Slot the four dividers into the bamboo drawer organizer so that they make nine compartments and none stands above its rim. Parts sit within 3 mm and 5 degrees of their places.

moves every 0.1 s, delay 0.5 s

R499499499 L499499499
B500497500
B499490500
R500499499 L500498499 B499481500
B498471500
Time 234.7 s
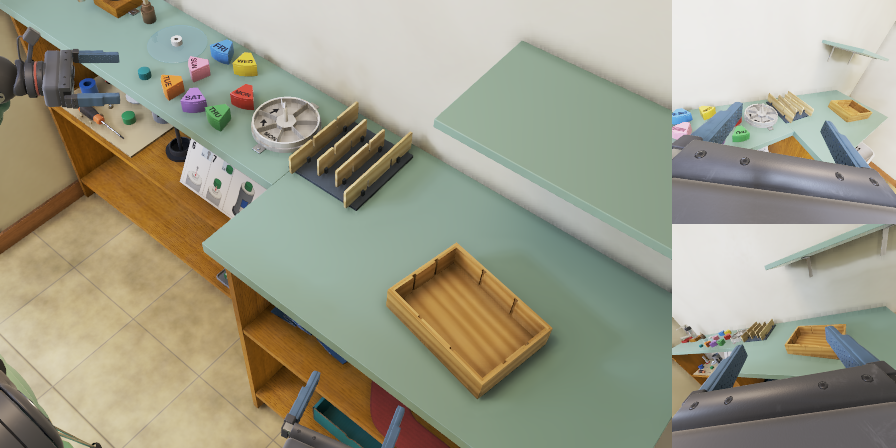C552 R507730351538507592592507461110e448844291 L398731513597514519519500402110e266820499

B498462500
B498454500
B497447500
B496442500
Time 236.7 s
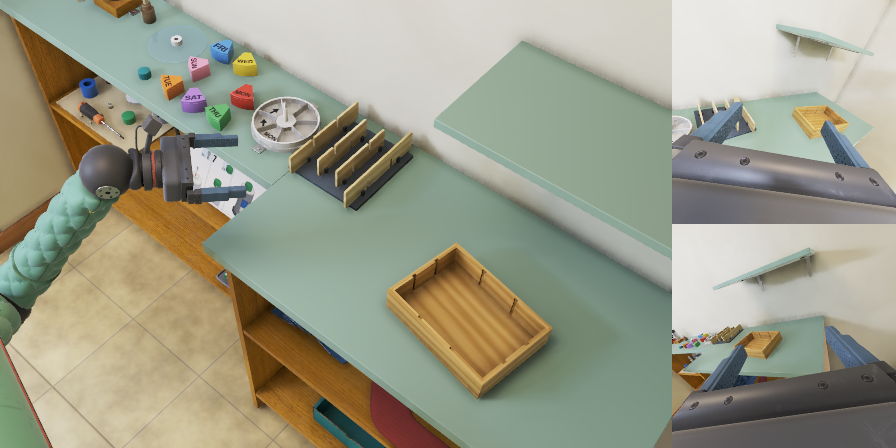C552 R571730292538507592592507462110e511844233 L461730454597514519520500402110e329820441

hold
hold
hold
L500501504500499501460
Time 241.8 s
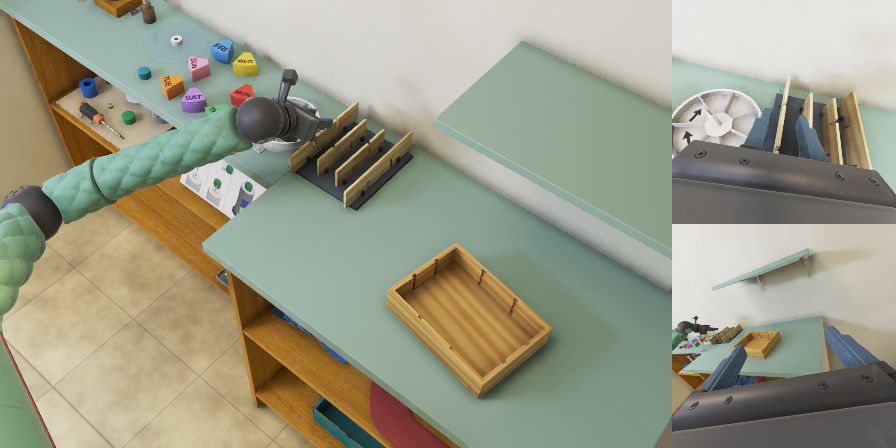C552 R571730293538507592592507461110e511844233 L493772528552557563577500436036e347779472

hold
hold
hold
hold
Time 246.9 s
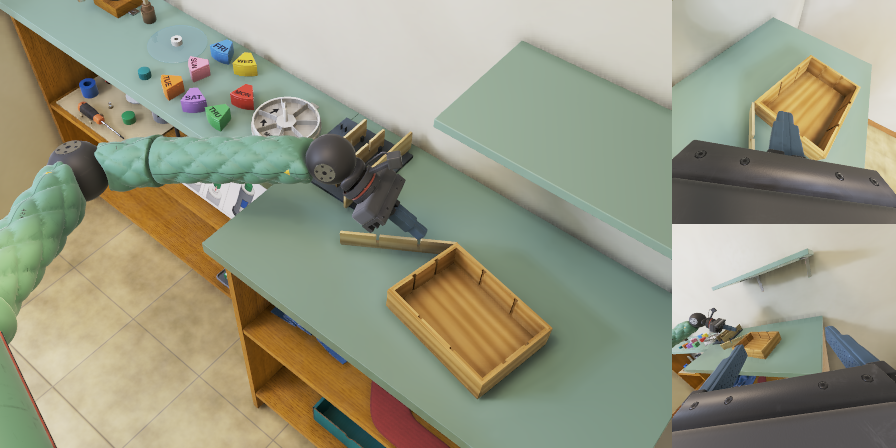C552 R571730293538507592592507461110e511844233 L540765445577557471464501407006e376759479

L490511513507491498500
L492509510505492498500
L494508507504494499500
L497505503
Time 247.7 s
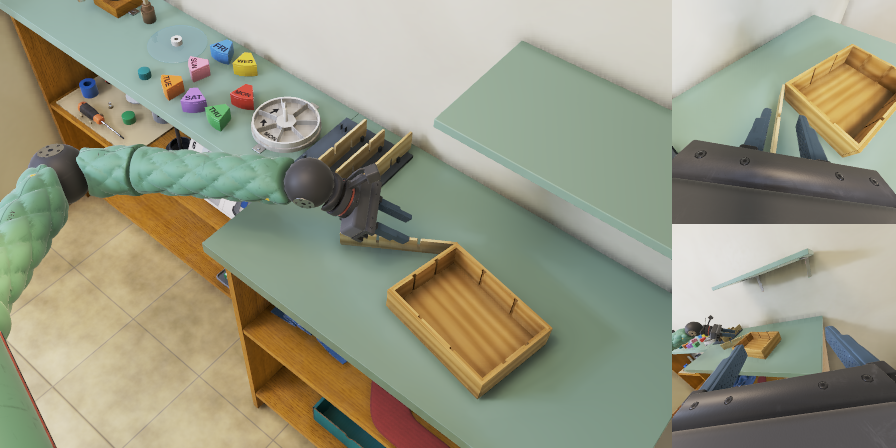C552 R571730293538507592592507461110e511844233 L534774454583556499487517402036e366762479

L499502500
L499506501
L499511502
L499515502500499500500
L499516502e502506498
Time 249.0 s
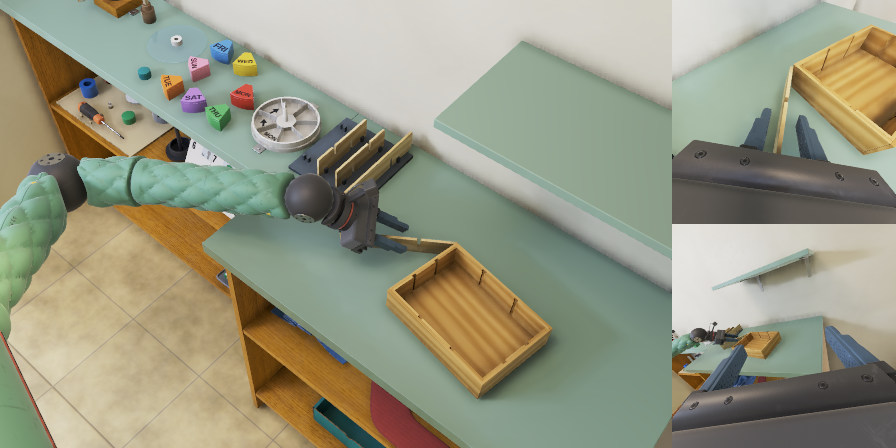C552 R571730293538507592592507462110e511844233 L534784456582557500488518402036e365767477

hold
L498495500
L498491500
L499484499
L499478499
L499472500
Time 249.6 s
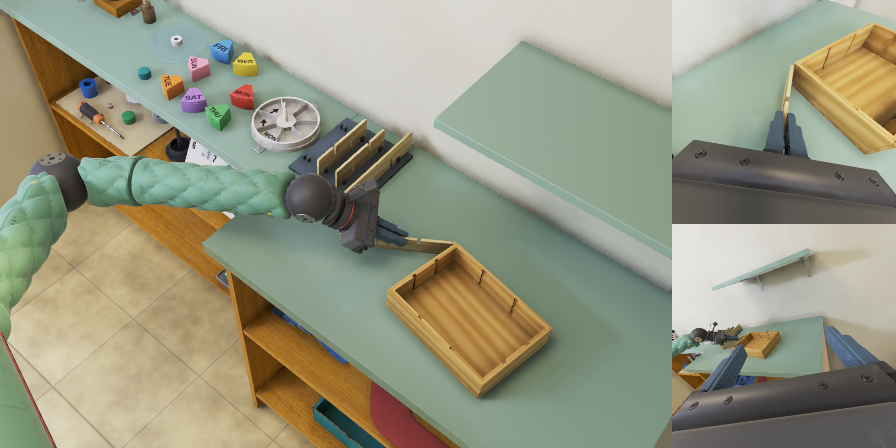C552 R571730293538507592592507462110e511844233 L534784456582557500488518402004e365766477

L499469500
L499470500e504485504
L499475498500501499500
L502482493499503500500
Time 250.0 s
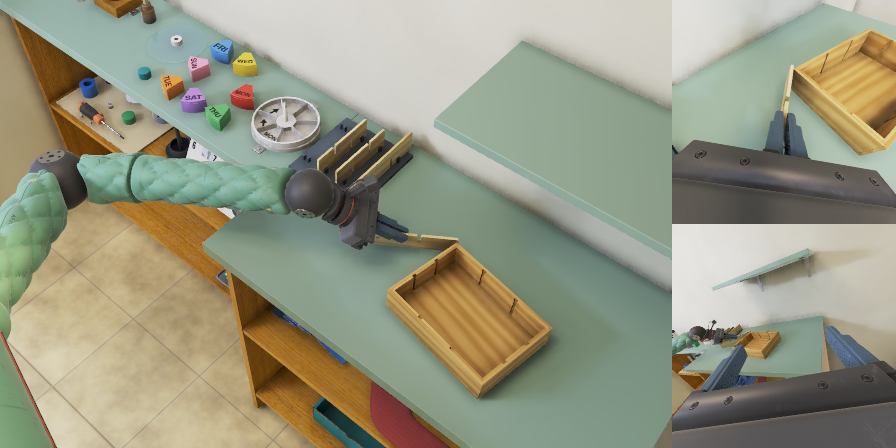C552 R571730293538507592592507462110e511844233 L534778456582557500488518402004e366764478

L505488486499506500500
L510494477498511500500
L515497468496515501500
L520499457495520501500
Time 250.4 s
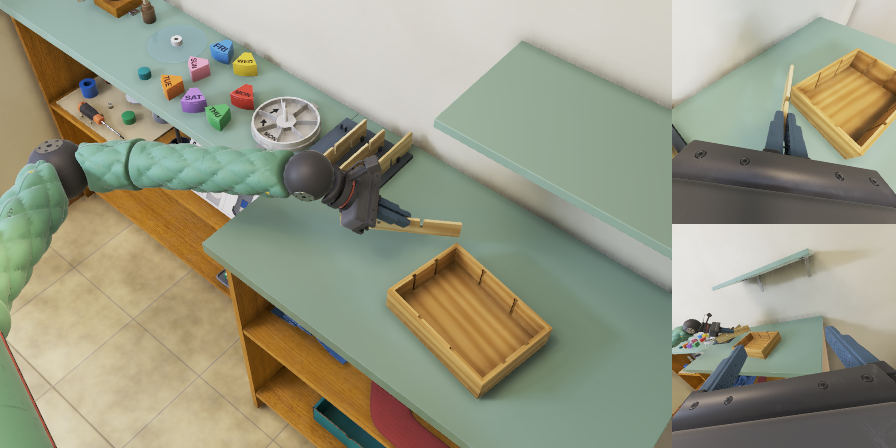C552 R571730293538507592592507462110e511844233 L534767456582557500487518402004e367758480

L522499450495523501500
L522500447495525502500
L523500446495525503500
L520501451496523503500
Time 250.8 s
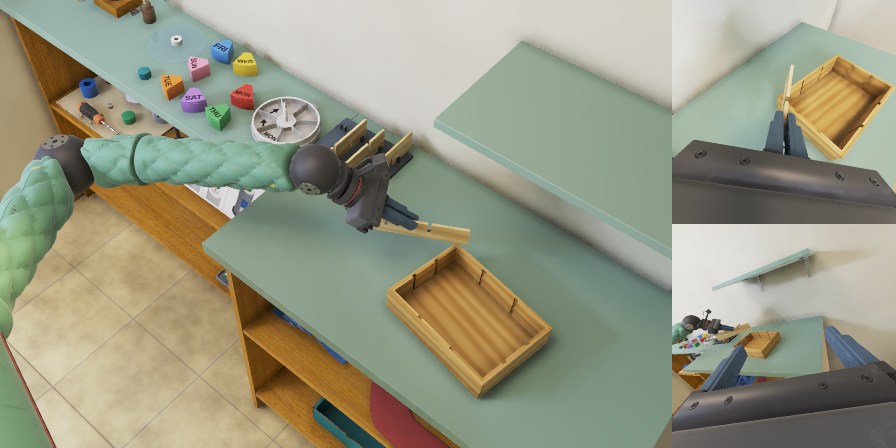C552 R571730293538507592592507461110e511844233 L539764446581557485473514405004e373757480

L516502459497520503500
L512504469497515502500
L508504478498510501500
L503503488499506501500
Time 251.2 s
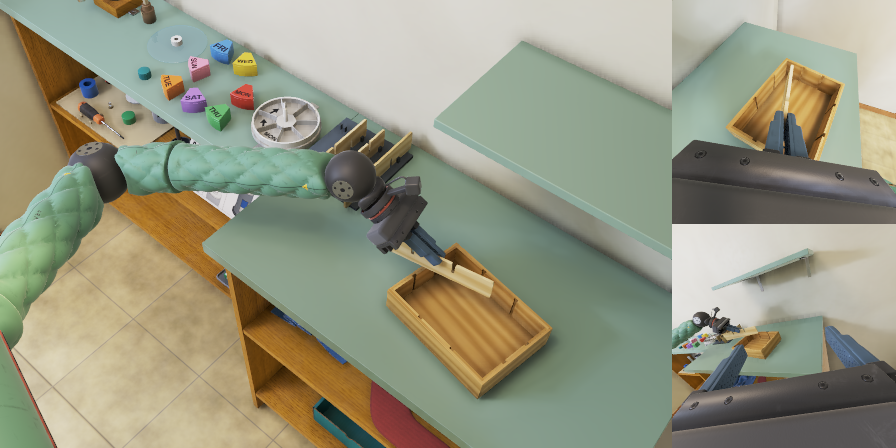C552 R571730293538507592592507461110e511844233 L549765424567558454440506420004e392760476

L500502495
L500501498500501500500
hold
hold
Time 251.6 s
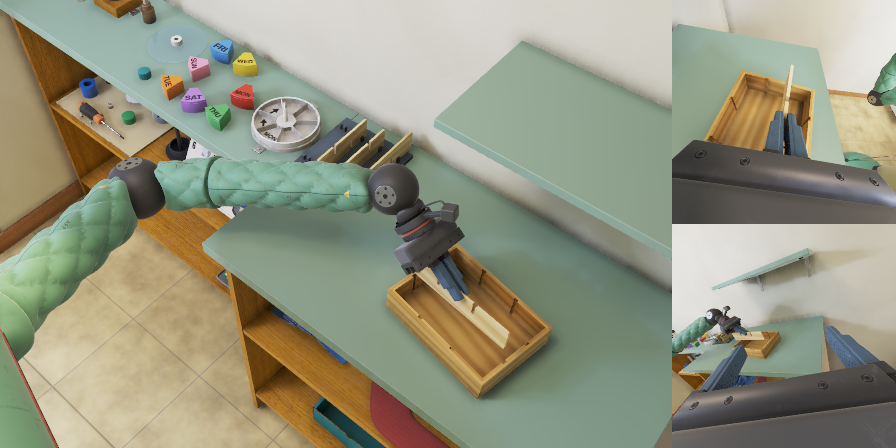C552 R571730293538507592592507462110e511844233 L555767409552557436422500437004e406764470

hold
hold
hold
L498499500
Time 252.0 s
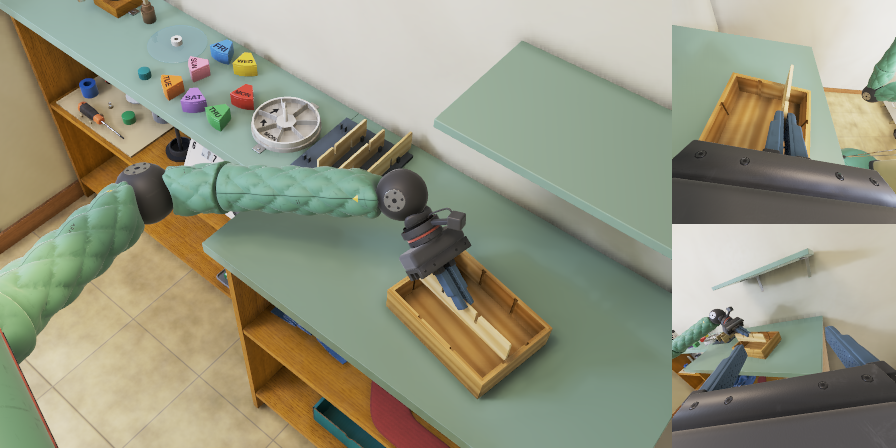C552 R571730293538507592592507461110e511844233 L556768408550558435421500438004e408765469

L498501500
L498503500
L498503500
L499503500
L499504500
L499504500
L498504500
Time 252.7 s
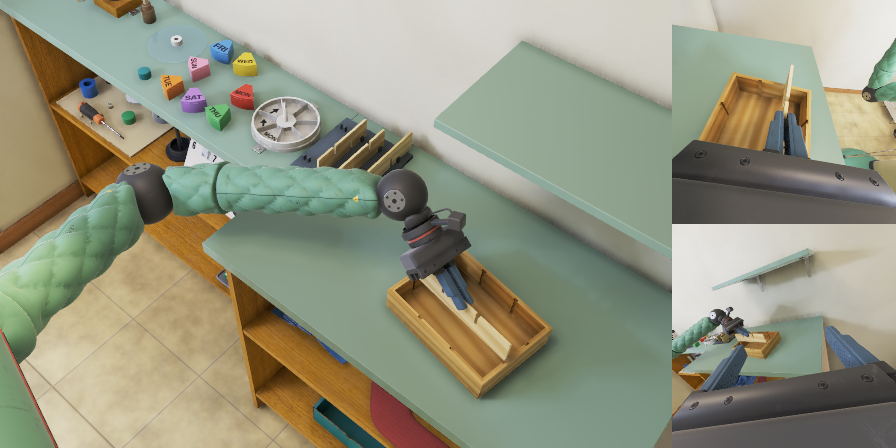C552 R571730293538507592592507462110e511844233 L556769408550558436421500438004e408765469

L498504500
L498504500
L499504500
L499504500
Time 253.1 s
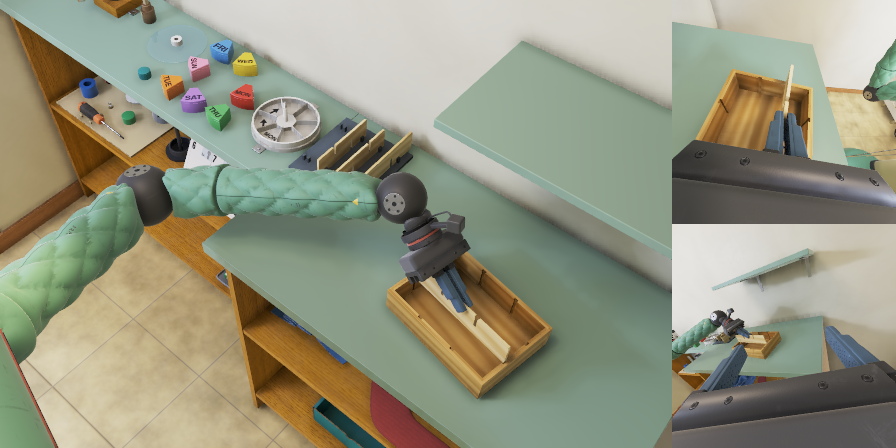C552 R571730293538507592592507462110e511844233 L556771408550558436421500438004e407767469

L498503499
L498503500
L499503500
L499504500
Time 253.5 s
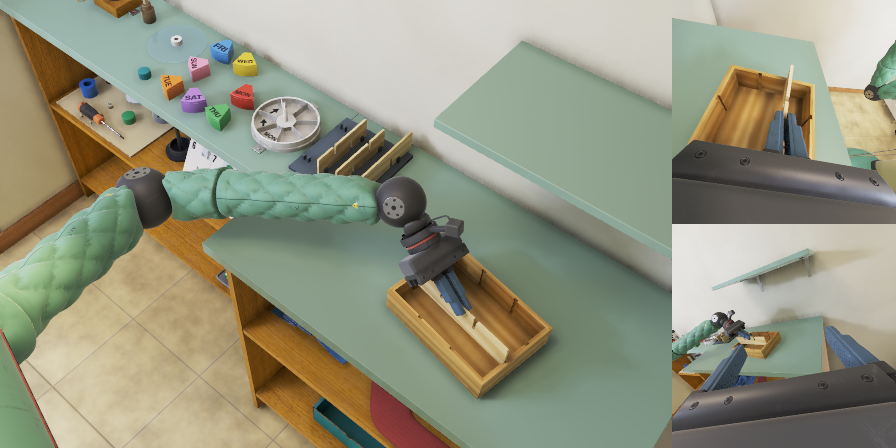C552 R571730293538507592592507462110e511844233 L556774408550558436421500438004e407768469

L499504499
L498503500
L498503500
L498504500
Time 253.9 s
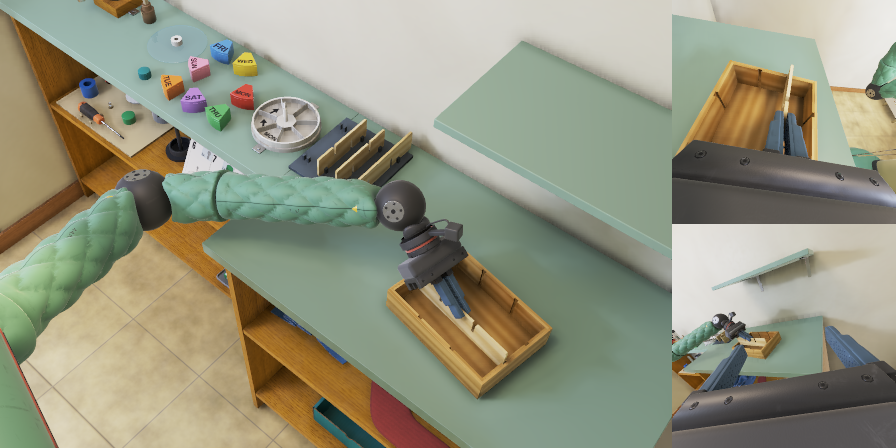C552 R571730293538507592592507462110e511844233 L556776408550558436421500438004e407769468

L499504499
L499504500
L499504500
L499504500
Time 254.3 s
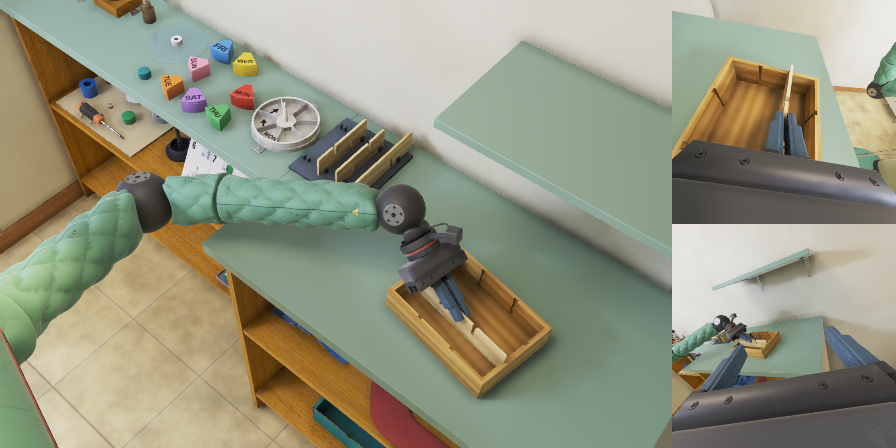C552 R571730293538507592592507462110e511844233 L556778408550558436421500438004e406770468

L499503500
L499502500
L498501500
hold
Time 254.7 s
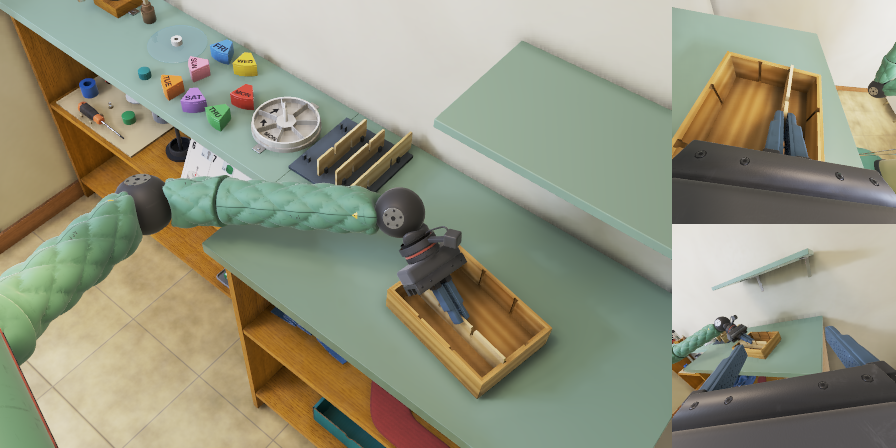C552 R571730293538507592592507462110e511844233 L556781408550558436421500438004e406772468

hold
hold
L499499500500500500532
hold
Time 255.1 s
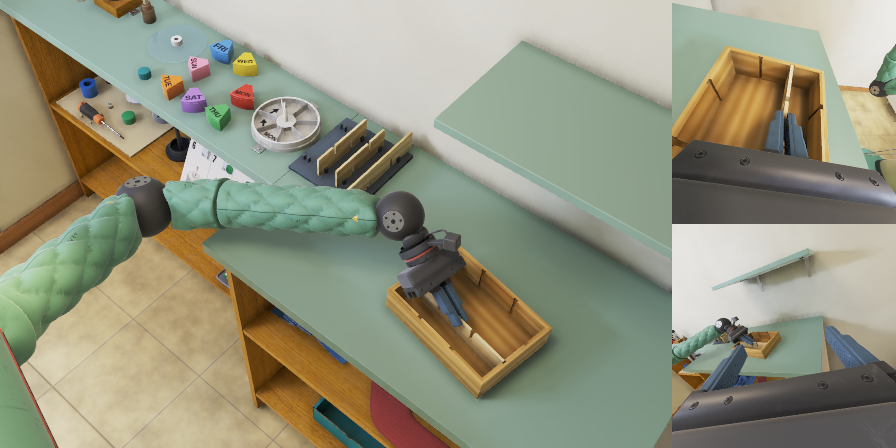C552 R571730293538507592592507462110e511844233 L556782408550558436421500438004e406773468

hold
L499499499
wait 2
L499497500
L499494500
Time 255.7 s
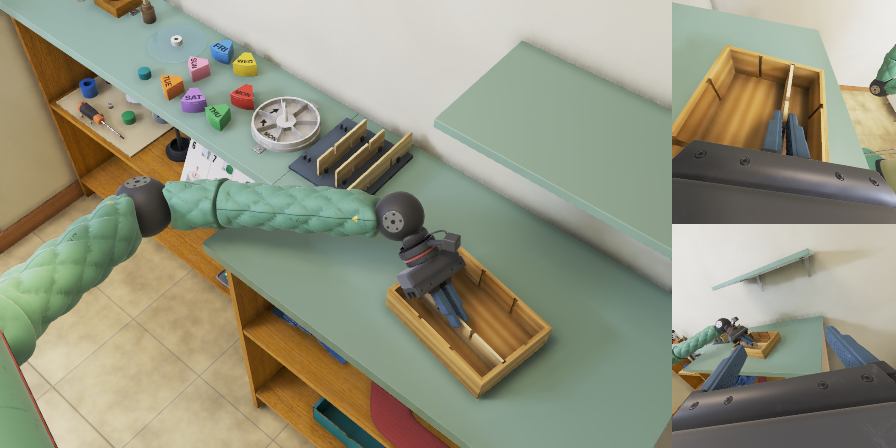C552 R571730293538507592592507462110e511844233 L556783408550558436421500438036e406773467

L498489500
L498484500
L497482503501501500500
L495480507502503501500
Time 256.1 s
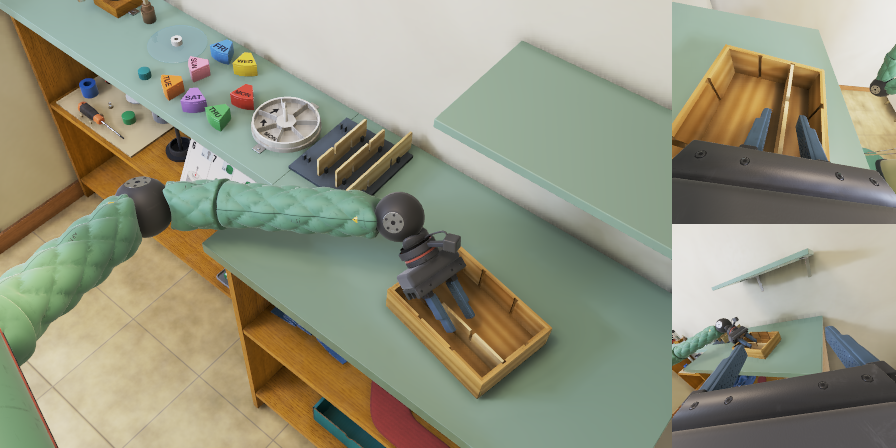C552 R571730293538507592592507462110e511844233 L556783408550558436421500438036e406773467

L490481515503506502500e503482505
L485485525505509503500e502482505
L480491535507512505500e502481505
L476497543510516506500
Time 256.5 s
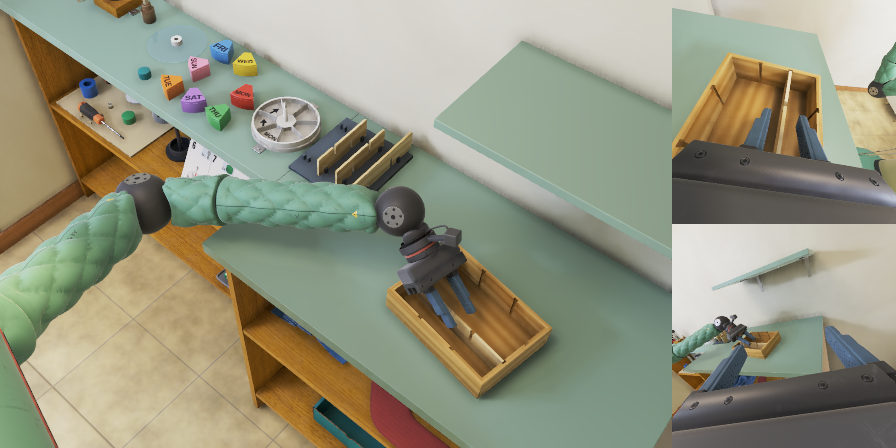C552 R571730293538507592592507462110e511844233 L555776409549559436421500439036e406770468

L473500549511518505500
L472501553512519505500
L471502554513519505500
L471503554514519504500
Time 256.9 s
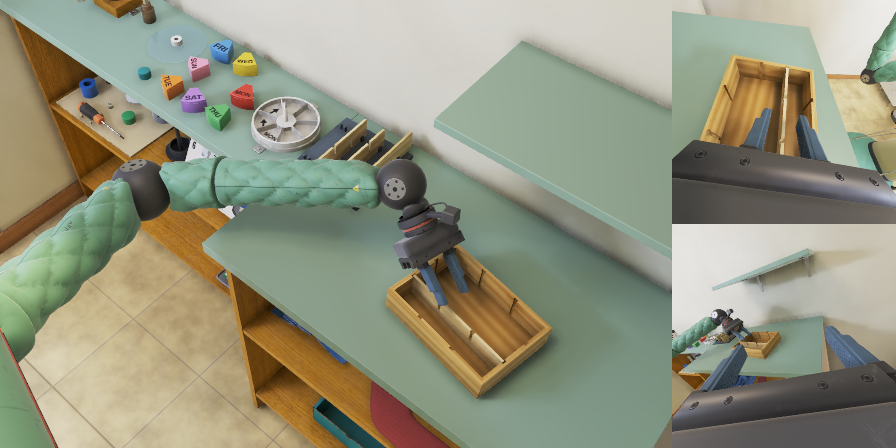C552 R571730293538507592592507462110e511844233 L550772419539565435414500449036e406761471

L472503554514519502500
L473502554514519501500
L472502556514519501500
L473502554514518500500
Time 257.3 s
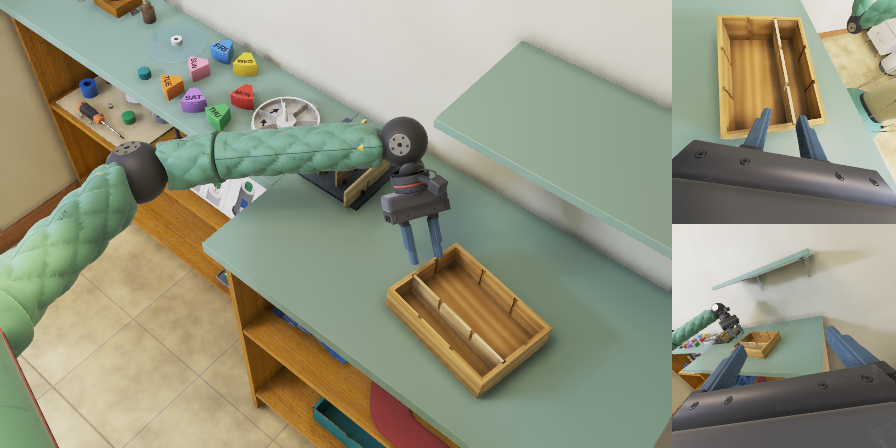C552 R571730293538507592592507461110e512844233 L538773441516578440403500475036e405752474

L474502556514519499500
L474502556514519498500
L475502556514519497500e489484504
L475501556513519495500
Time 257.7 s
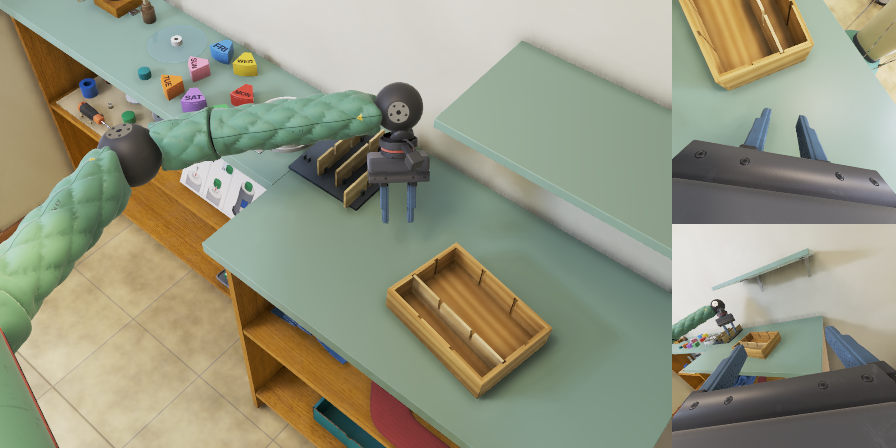C552 R571730293538507592592507462110e511844233 L527774465499589454400500503036e403743476

L477500553513519495500
L477501552512518495500
L480500547511516494500
L483500539508513494500
